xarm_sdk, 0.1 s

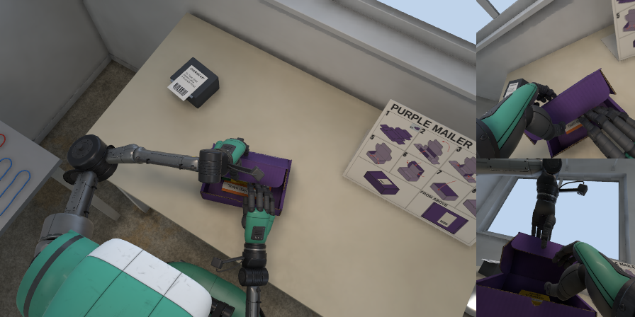R 438 -36 129, 77 52 -38, 47 -5 88, 44, tips 15 17 124, 21 76 126, 4 76 125, -12 77 122, -28 79 109. L 478 15 184, -9 -15 -99, -98 -18 11, 61, tips 15 -21 124, 21 -96 126, 4 -98 125, -12 -100 122, -26 -91 109. Base. Camera 161 -154 1197, 31 17 -93, 45 -89 -1
right.set_servo_cartesian([438.1, -35.6, 128.7, 113.0, -16.3, 117.1])
right.set_gripper_position(393)
right.move_thumb(15.3, 16.7, 124.4)
right.move_index(20.7, 76.3, 125.6)
right.move_middle(4.2, 75.8, 125.0)
right.move_ring(-12.2, 77.4, 121.8)
right.move_little(-27.8, 78.8, 108.9)
left.set_servo_cartesian([477.7, 14.6, 184.1, 173.5, -7.3, -79.0])
left.set_gripper_position(538)
left.move_thumb(15.1, -21.4, 123.9)
left.move_index(20.7, -95.8, 125.7)
left.move_middle(4.0, -98.4, 125.2)
left.move_ring(-12.1, -100.3, 121.8)
left.move_little(-26.5, -90.8, 108.5)
base.move(0.0, 0.0, 0.0)

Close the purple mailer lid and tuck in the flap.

right.set_servo_cartesian([438.7, -35.3, 128.6, 113.1, -16.3, 117.1])
right.set_gripper_position(399)
right.move_thumb(15.4, 16.8, 124.5)
right.move_index(20.7, 76.0, 125.6)
right.move_middle(4.2, 77.8, 125.9)
right.move_little(-27.9, 79.0, 108.9)
left.set_servo_cartesian([480.2, 15.4, 181.7, 175.0, -7.1, -79.2])
left.set_gripper_position(490)
left.move_thumb(15.1, -23.0, 122.9)
left.move_index(21.0, -90.9, 125.7)
left.move_middle(4.0, -96.0, 125.2)
left.move_little(-27.9, -92.6, 107.9)
